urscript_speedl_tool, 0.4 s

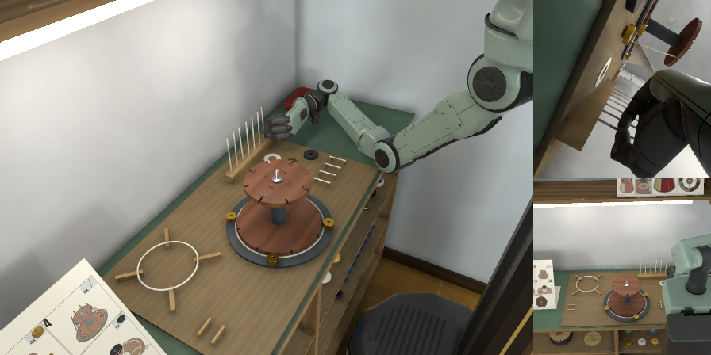R -50 700 1097, -98 18 1, -1 0 -100, 0, tips 22 47 129, 25 63 131, 8 52 81, -14 49 72. Base. Camera 779, -3 63 77, 100 5 0

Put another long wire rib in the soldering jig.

speedl(in_tool([-0.010, 0.003, -0.006, 0.00, 0.00, 0.00]), a=5)
rq_move(255)
set_thumb([0.000, 0.000, 0.000])
set_index([0.000, 0.000, 0.000])
set_middle([0.000, 0.001, -0.006])
set_ring([0.000, 0.002, -0.006])
set_base([0.000, 0.000, 0.000])
